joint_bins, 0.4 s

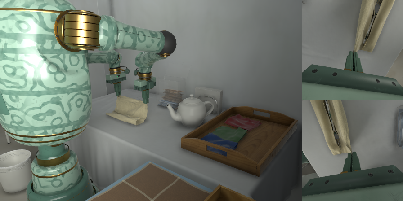R joints 86 13 -106 78 105 -78 0, 500 -31 103, 3 6 -100, 100 0 3, 2. L joints 62 36 -69 89 97 -103 -9, 499 192 103, 1 -6 -100, -100 -1 -1, 2. Torso joints 347. Base. Camera -332 -884 495, 68 66 -31, 69 -72 -5

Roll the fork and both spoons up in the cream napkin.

136 137 121 159 122 133 148 7 124 143 127 160 126 129 144 6 128 128 128 128
